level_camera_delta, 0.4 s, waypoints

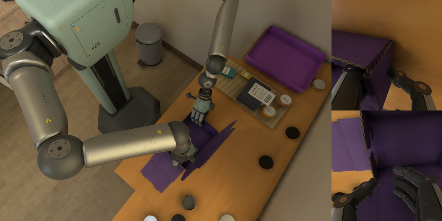R 83 841 119, 17 98 -6, 69 -7 72, 28, tips 0 -26 145, 23 20 146, 0 20 146, -23 19 146. L 178 924 306, 0 88 -48, 71 34 62, 4, tips 0 10 143, 23 -11 146, 0 -12 146, -23 -14 145. Base. Camera 957, 0 93 36, 100 0 0

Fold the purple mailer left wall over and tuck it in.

R532489534524503480501t500502500i500502500m500502500r500502500 L501501499500500500496t500488495i500507497m500509496r500505497
